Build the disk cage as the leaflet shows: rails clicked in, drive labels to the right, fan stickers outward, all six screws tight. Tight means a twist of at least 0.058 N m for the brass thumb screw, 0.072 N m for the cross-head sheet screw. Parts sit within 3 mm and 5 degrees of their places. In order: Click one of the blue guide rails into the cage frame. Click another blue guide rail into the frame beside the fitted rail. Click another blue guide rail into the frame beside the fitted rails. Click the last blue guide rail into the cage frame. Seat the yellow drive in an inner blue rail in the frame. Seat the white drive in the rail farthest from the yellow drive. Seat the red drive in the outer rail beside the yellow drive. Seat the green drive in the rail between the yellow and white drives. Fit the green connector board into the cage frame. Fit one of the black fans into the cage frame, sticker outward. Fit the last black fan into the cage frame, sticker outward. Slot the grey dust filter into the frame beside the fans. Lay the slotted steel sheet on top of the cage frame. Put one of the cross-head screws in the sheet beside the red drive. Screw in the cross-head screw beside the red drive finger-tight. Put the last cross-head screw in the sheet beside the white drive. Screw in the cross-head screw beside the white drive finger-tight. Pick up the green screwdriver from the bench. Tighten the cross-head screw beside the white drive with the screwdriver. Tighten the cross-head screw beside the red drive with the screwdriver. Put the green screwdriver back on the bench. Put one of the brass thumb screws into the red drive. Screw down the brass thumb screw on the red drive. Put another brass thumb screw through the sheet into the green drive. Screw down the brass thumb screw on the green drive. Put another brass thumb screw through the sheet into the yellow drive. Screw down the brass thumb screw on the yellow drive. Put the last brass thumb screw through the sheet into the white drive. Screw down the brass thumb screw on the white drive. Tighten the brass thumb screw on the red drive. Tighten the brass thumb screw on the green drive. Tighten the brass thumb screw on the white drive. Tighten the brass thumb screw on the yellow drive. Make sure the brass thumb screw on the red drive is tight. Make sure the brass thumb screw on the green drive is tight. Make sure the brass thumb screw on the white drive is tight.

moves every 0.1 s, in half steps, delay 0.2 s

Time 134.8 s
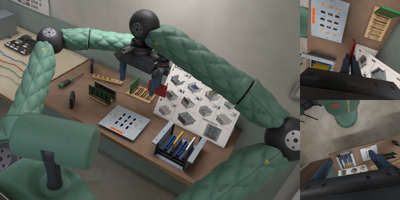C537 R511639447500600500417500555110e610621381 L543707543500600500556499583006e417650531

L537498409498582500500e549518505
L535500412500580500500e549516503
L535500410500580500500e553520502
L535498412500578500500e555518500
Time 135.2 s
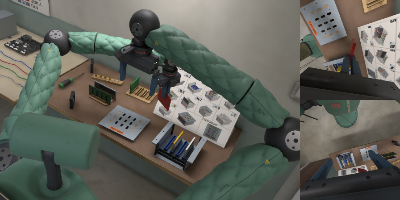C537 R511639447500600500417500555110e610621381 L551708524500600500594500534006e425652531

L535498412500580500500e557520500
L531500421500582500500e553522500
L524506434498578500500e547526501
L520528446498552500500e541532504
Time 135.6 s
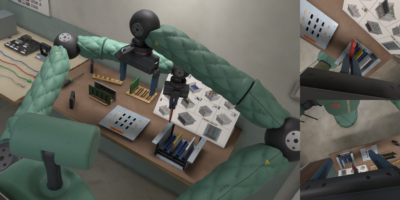C537 R511639447500600500417500555110e610621381 L559708505500600500596500473006e435654530

L517550455500528498500e537534505
L508550473
L500540488
L498518498
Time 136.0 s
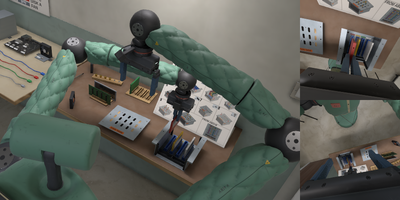C537 R512639447500600500417500555110e610621381 L563718496500600500586500449006e442659531

L496502501500500500500
hold
hold
hold
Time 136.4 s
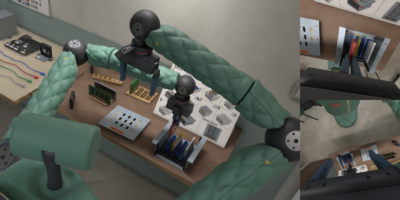C537 R511639447500600500417500555110e610621381 L563720496500600500586500449006e442661531

hold
hold
L498498500
L496498501
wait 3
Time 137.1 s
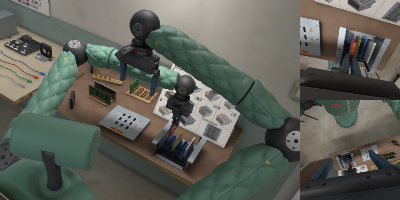C537 R511639447500600500417500555110e610621381 L562720496500600500586500449006e441661532

L498508498
L496522499498500500500
L496536499e505526507
L498546500e507528507
L498548498e509534509
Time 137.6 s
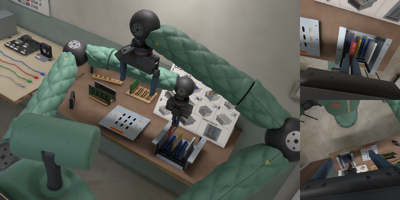C537 R511639447500600500417500555110e610621381 L562724496500600499586500449006e441664532

L498546498e507534509
L498534498e507522505
L498520498e507518503
L500508498
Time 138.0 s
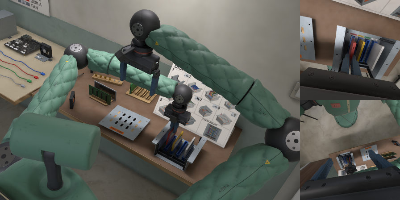C537 R511639447500600500417500555110e610621381 L562735496500600499586500449006e442668534

hold
hold
hold
L498500498500498498500
